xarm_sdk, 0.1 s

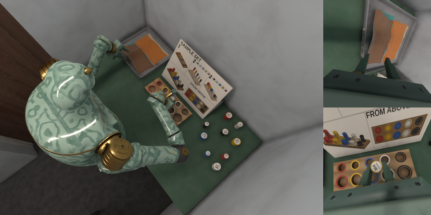R 472 -123 106, 57 -1 -82, 0 -100 1, 29. L 445 313 139, 52 -3 -85, 85 -8 52, 45. Base. Camera 149 -416 1164, 21 26 -94, 76 -66 -1
right.set_servo_cartesian([471.8, -122.9, 106.4, 179.0, -34.6, 0.4])
right.set_gripper_position(225)
left.set_servo_cartesian([445.4, 313.2, 139.4, 148.8, -0.7, 85.4])
left.set_gripper_position(346)
base.move(0.0, 0.0, 0.0)

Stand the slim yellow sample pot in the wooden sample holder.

right.set_servo_cartesian([483.2, -93.0, 106.9, 179.0, -34.6, 1.9])
right.set_gripper_position(204)
left.set_servo_cartesian([445.3, 313.1, 139.5, 148.7, -0.7, 85.3])
base.move(-0.1, 0.0, 0.0)
